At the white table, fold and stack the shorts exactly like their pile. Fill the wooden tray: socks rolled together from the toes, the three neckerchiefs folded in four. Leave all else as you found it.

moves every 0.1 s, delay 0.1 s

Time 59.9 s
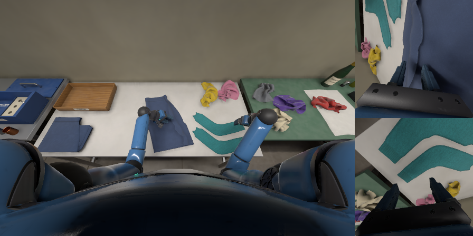C560 R603665331508595530403500526080e561649254 L488691355562576522429565474056e448648262 E500560

L510501503501498499524
L509501503500497499500
L507501504
L506502503500499499500
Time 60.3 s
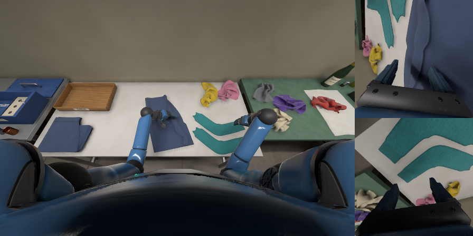C560 R603665331508595530403500526080e561649254 L492691356562575524430566472080e448647263 E500560

L505502502
L504503501
L504503501
L506501502
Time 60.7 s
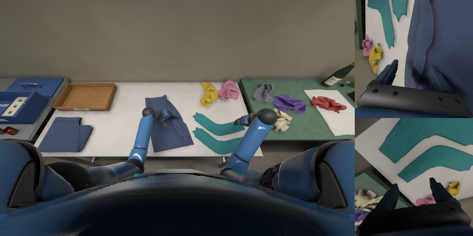C560 R603665331508595530403500526080e561649254 L494693357562574524431567472080e449647263 E500560

L508500503
L509500503
L510500504
L510500504
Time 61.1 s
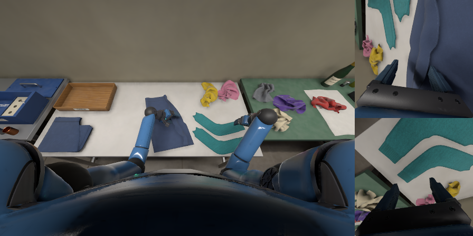C560 R603665331508595530403500526080e561649254 L497693358562574524431567472080e450647265 E500560

L509500503
L505500502
hold
hold
